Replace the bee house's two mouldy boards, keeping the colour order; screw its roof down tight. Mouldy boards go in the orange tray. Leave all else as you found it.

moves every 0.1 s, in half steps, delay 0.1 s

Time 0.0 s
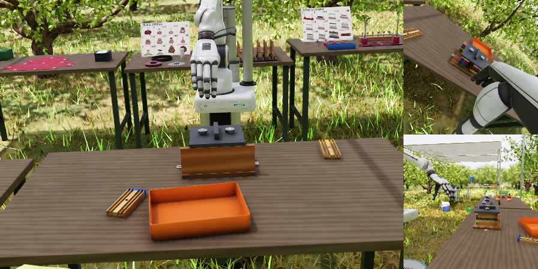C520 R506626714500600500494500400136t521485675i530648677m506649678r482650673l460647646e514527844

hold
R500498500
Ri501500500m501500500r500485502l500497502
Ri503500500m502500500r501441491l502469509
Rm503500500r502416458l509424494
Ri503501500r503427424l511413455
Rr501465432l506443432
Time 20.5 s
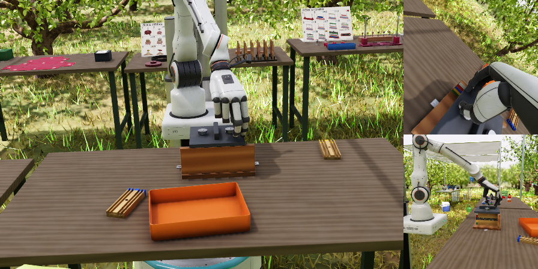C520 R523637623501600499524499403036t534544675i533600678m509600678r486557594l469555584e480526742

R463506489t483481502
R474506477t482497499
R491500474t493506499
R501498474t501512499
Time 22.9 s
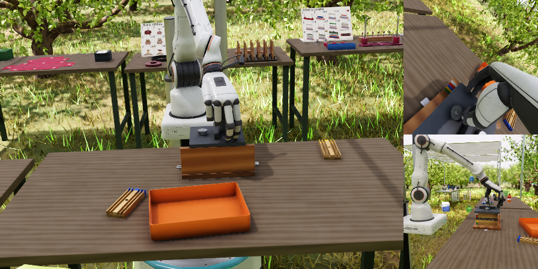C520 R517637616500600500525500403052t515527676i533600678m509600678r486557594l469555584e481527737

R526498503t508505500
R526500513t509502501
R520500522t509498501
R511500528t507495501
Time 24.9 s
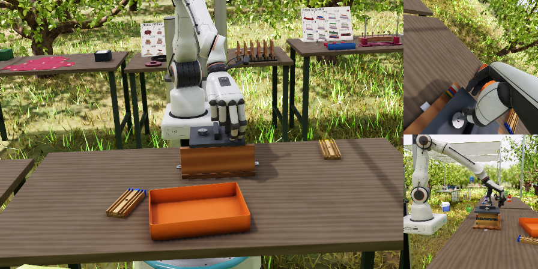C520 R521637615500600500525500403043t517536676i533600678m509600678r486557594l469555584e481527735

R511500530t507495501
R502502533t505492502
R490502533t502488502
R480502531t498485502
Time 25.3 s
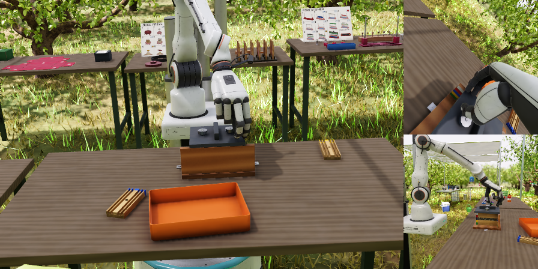C520 R524637619500600499525500403036t527543675i533600678m509600678r486557594l469555584e481527738

R472502521t493484502
R467502516t489484502i500499500m500499500
R469502525t488485502
R476502532t482494501
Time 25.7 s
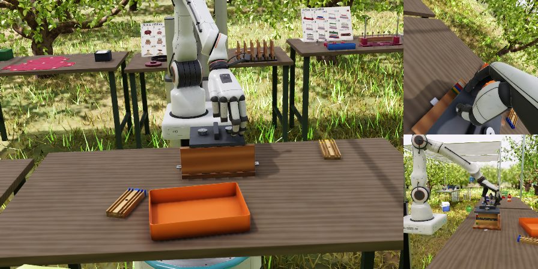C520 R521636624500600500524500403049t536530677i533600678m509600678r486557594l469555584e479526743

R490498523t490502500
Rt497508499
Rt502509499
hold
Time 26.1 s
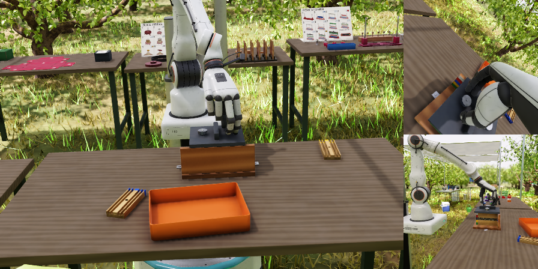C520 R518637628500600500525500403051t518527677i533599678m509599678r486557594l469555584e478526748

Rt502503500i500498500m500498500
R498502502t501505500i500495500m500495500
R498504502
Rt500505500i500495500m500495500
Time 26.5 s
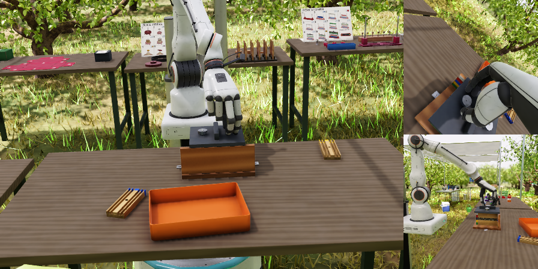C520 R518637628500600500525500403042t521534677i533597678m509597678r486557594l469555584e478526747

Rt500504500i500495500m500495500
Rt500504500i500495500
R500498502500498500500t500504500i500495500m500495500
R500498502500488500500t500499500i500495500m500495500
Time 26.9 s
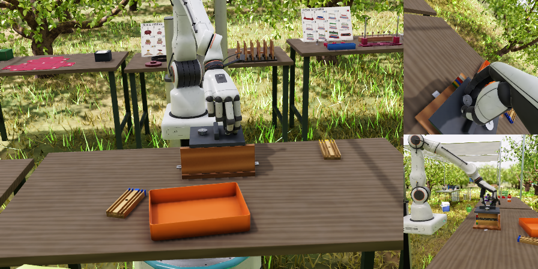C520 R518637628500600500525500403032t521539677i533592678m509592678r486557594l469555584e478526747

R498498500500476500500t500499500i500495500
R498500500500470500500i500495500m500495500
R498500500500470500500i500500499m500495500
R498500502500470498500i500501499
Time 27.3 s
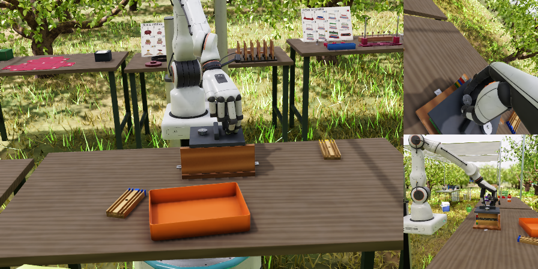C520 R518637628499600500539500408026t521539677i534587679m509586678r486557594l469555584e478526746

R497500504500464498500m500495500
R500498502500460498500m500495500
R500496502500468498500t500503500i500499500m501500500
R500494502t501508498i499497499m500499498r500500498l501501499
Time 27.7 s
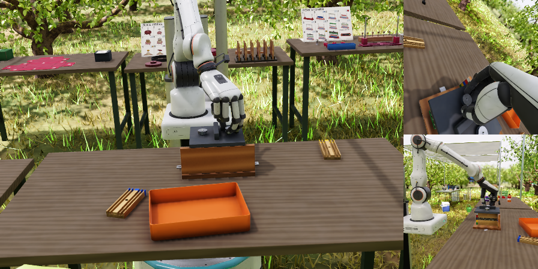C520 R518637628499600499562500422025t521539677i534589678m508580678r486557594l469555584e479526742

R500486502502496500500t501513497i499494498m500497497r500500496l501501496
R500476502t501515496i499493498m500494497r500500496
R500472502t501513497r500500496l501501496
R499476504t502508498r500500496l501501496
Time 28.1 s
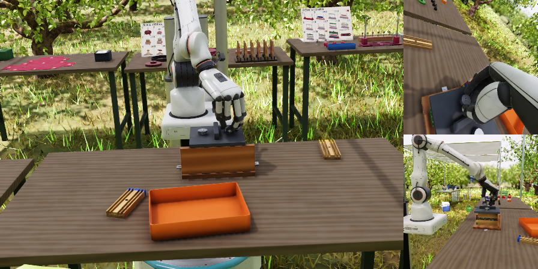C520 R518635628499600500568501426016t521545675i534587677m509579676r486557591l470556581e479527741

R498486502t500502500i500498500r500500496
R498494500t500503500i500498500m500498500r500501496l500501497
Rt499495503i501501502m500500503r500500507l500498507
Rt499496503i501500502m500500503
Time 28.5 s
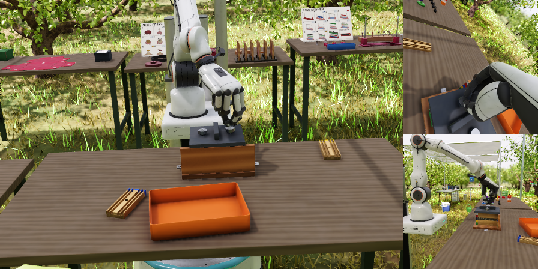C520 R518632628500600500568500426003t522554674i533582676m509575675r486557586l470557577e479526743

Rt499498502i500499501m500499502
Rt500503501i500495500l500500502
Rt500505500i500495500
Rt500499500i500501500m500508500
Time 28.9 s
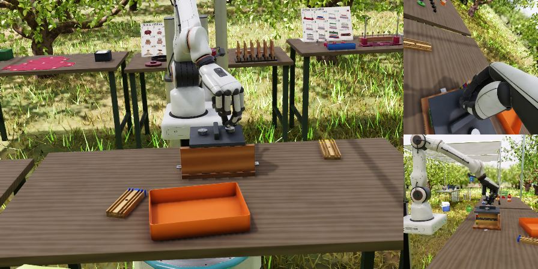C520 R518632628500600500568501426004t521552676i534581678m509574678r486557594l470555585e479526743

R498496502t500492500i500509500m500514500
Rt500486500i500515500m500518500
R500496500t500483500i500518500m500518500
Rt500486500i500514500m500514500
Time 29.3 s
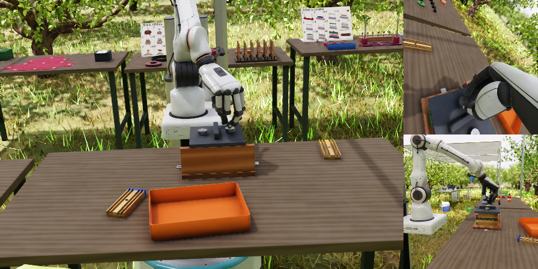C520 R518631628500600500568501426019t521547677i534587678m509586678r486557594l469555585e479526743

Ri500508500
hold
R498498502
hold
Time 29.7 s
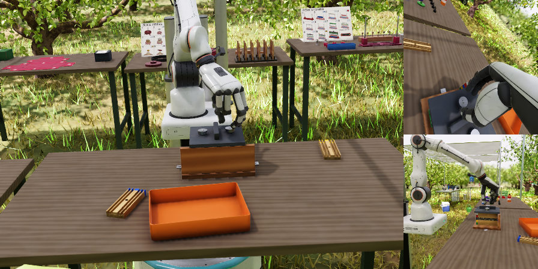C520 R518631628500600500568501426046t521533677i534600678m509600678r486557594l469555585e479526743

hold
hold
R500502502500504500500
R500504502500510500500
R498506502500520500500
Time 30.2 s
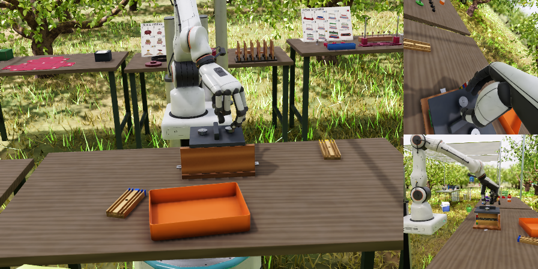C520 R518632628500600501566501425046t521533677i534600678m509600678r486557594l469555585e479526743

R498508502498530500500
R500512502498534500500
R500514502500536500500
R500514502500536500500
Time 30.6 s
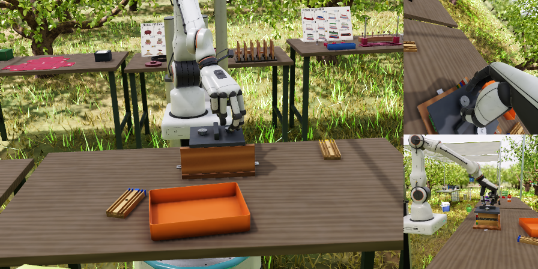C520 R518634628500600501547501412046t521533677i534600678m509600678r486557594l469555585e478526746

R500510500498532502500
R498508500498524502500
R498504500498516500500
R500502502500508500500
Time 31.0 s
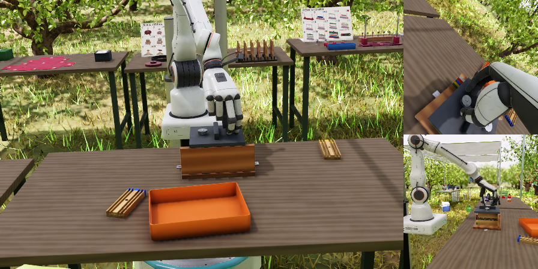C520 R518636628500600500528500404046t521533677i534600678m509600678r486557594l469555585e478526747

hold
hold
hold
R503500484
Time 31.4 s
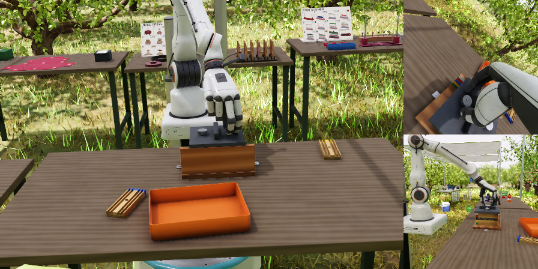C520 R518637628500600500525500403046t521533677i534600678m509600678r486557594l469555585e478526747

R504500468
R494500468
R482498474
R483500472t500510499
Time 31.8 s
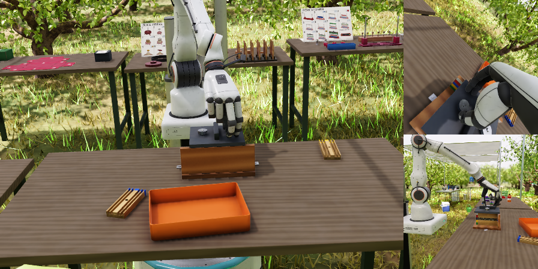C520 R518637623500600501525501403055t521524677i534600678m509600678r486557594l469555585e479526743

R493498470t501512499
R505498472t502513499
R516500479t504510499
R523498486t504505499
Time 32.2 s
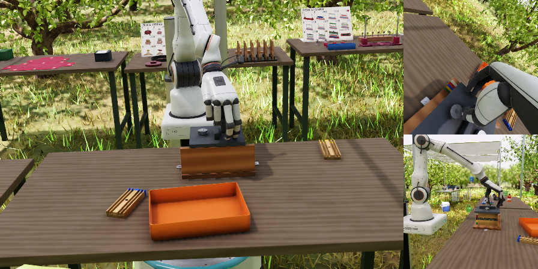C520 R517637617500600501525501403043t519536676i534600678m509600678r486557594l469555585e480527738

R525498496t503501500
R525498507t503498500
R523498516t501496501
R514498525t500495501
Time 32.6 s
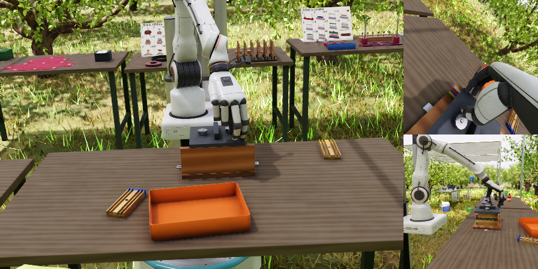C520 R523637616500600501525501403039t523540675i534600678m509600678r486557594l469555585e482527735

R504500531t499493501
R492500531t498489502
R480502531t496486502
R470500521t491486502
